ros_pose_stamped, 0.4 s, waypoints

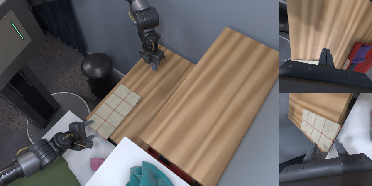R 488 -75 859, 9 66 -75, 43 -70 -57, 56. L 621 320 908, 20 -4 -98, 96 -19 20, 0. Base. Camera 857 -269 1842, -23 41 -88, 90 44 -3
right_pose: {position: {x: 0.4884, y: -0.0745, z: 0.8588}, orientation: {x: -0.915, y: -0.191, z: -0.120, w: 0.335}}
right_gripper: {position: 0.0561}
left_pose: {position: {x: 0.6206, y: 0.3196, z: 0.9079}, orientation: {x: 0.769, y: 0.632, z: 0.063, w: 0.080}}
left_gripper: {position: 0.0000}
base: {forward: 0.0000, left: 0.0000, turn_left: 0.000}

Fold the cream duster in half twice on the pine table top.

right_pose: {position: {x: 0.4867, y: -0.0830, z: 0.8480}, orientation: {x: -0.912, y: -0.063, z: -0.083, w: 0.397}}
right_gripper: {position: 0.0531}
left_pose: {position: {x: 0.6205, y: 0.3198, z: 0.9081}, orientation: {x: 0.768, y: 0.632, z: 0.065, w: 0.080}}
left_gripper: {position: 0.0049}
base: {forward: -0.0001, left: 0.0000, turn_left: 0.000}
